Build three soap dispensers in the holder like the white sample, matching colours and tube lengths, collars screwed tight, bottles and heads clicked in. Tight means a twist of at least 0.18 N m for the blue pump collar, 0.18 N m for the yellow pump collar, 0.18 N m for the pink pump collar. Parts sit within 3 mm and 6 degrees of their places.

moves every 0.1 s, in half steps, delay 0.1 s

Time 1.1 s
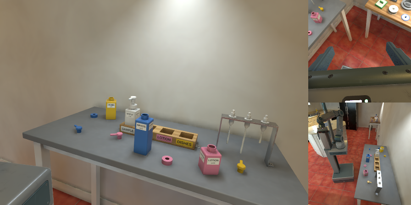C515 R472485269572568516526495404110e363440317

hold
B505500500
B517500500
B530500500
B533500500
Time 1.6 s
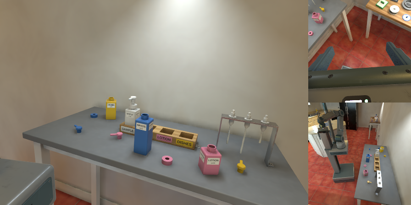C515 R473485276572568517526496404110e364440323

B523500500
hold
hold
hold
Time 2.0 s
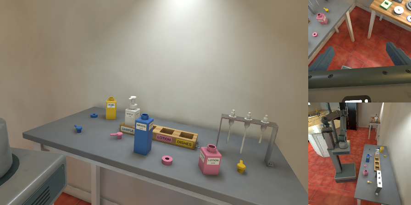C515 R473485282572568516526495404110e364440329

hold
hold
hold
R516504518500492500468
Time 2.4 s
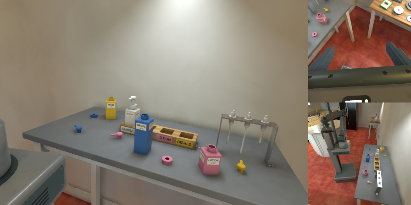C515 R473485282572568516526495404110e364440329

R534512540500484503500
R547528553500478503500
R555544560500474503500
R557554566502472501500
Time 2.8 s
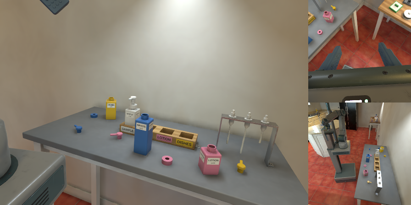C515 R483491292567569527541496409078e369436321

R558556568502472501500
R560558569499472502500
R560558569499472502500
R557558569500470503500
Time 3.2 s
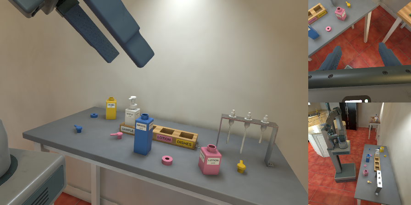C515 R496503308559570541559497420078e384428308

R558556568502470501500
R561556567500470500500
R561556567500472500500
R558556568500472500500
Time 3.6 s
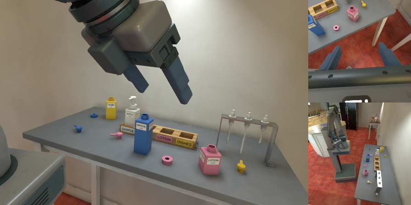C515 R509516323547571553576498435078e412421305

R560556566500472500500
R561558565502472501500
R561558565502472501500
R560556566500470500500
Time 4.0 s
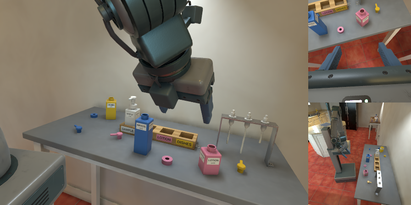C515 R522529337534571561588499453078e443423319

R558556565500470500500e614542550
R558556565500472500500
R559556563500472500500
R558556565500472500500
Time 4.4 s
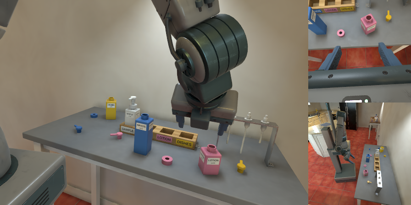C515 R534541352519572567597499474078e467434330

R558556565500472500500
R558556562500472500500
R556554561500472500500
R550550556500476500500
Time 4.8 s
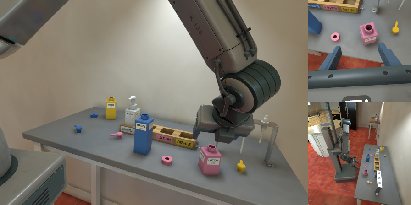C515 R547554366503572569600500495078e484449338

R545546546500478500500
R532540534500484500500
R519532521500490500500
R508518509
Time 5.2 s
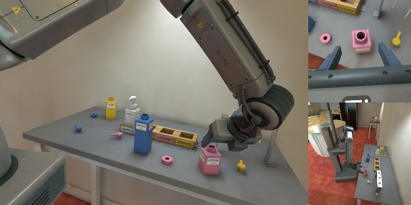C515 R554563374494572569600501508078e493461342

hold
hold
hold
R499514517
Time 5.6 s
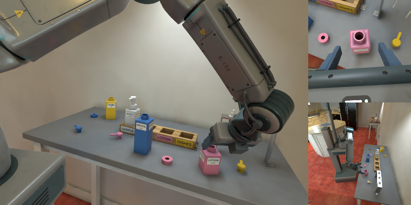C515 R554563374494572569600500509078e494461342

R498528534
R496540543
R496544540
R495544535
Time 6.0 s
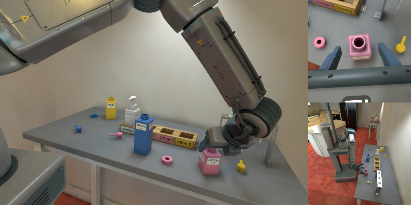C515 R553571382494572569600500509078e496466346

R496540533
R497532526
R497522516
R499510507
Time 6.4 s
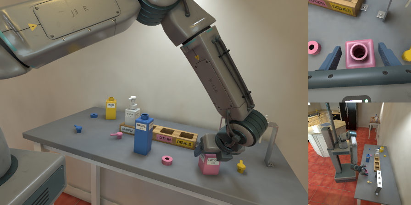C515 R553578388494572569600500509078e497471348

hold
hold
hold
R501500498500498500467
hold
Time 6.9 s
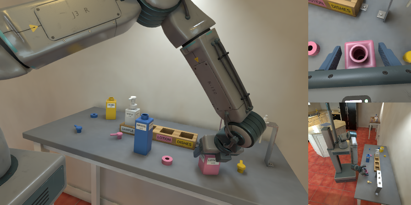C515 R553579388493572569600500509073e497471349

R500500500
hold
R497486503
R495462506
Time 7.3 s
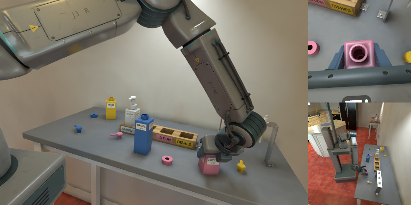C515 R553578388493572569600500509053e497471349

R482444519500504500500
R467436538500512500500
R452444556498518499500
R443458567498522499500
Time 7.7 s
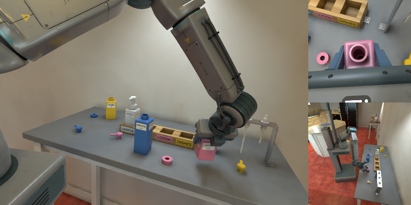C515 R546566396499572569600500501053e487458351

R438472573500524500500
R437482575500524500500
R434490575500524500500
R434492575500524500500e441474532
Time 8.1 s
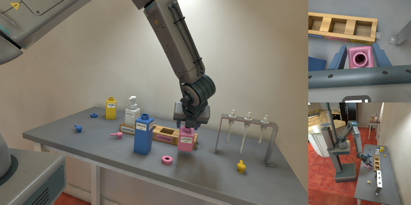C515 R533561412512572568599500483045e474449356

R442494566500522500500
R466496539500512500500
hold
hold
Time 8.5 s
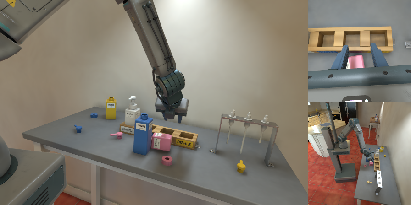C515 R524560421519572567596500473045e467447360

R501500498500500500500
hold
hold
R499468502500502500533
